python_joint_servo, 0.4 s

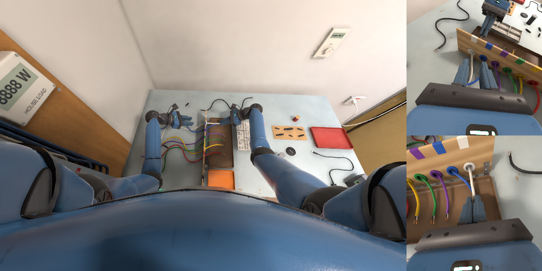R joints 6 29 55 50 -90 82, 597 -97 41, 0 76 -64, 100 0 0, 7. L joints 9 9 92 56 -86 105, 554 106 106, 30 -79 -54, -94 -35 0, 28. Torso joints 671. Base. Camera 95 4 798, 47 2 -88, 5 -100 0
right.servo_j([0.102, 0.504, 0.959, 0.865, -1.577, 1.424])
right.gripper.move(0.007)
left.servo_j([0.161, 0.157, 1.605, 0.976, -1.506, 1.838])
left.gripper.move(0.028)
torso.move(0.671)
base.move(0.000, 0.000, 0.000)

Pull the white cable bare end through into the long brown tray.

right.servo_j([0.159, 0.515, 0.957, 0.812, -1.616, 1.390])
right.gripper.move(0.000)
left.servo_j([0.264, 0.226, 1.587, 0.992, -1.757, 1.741])
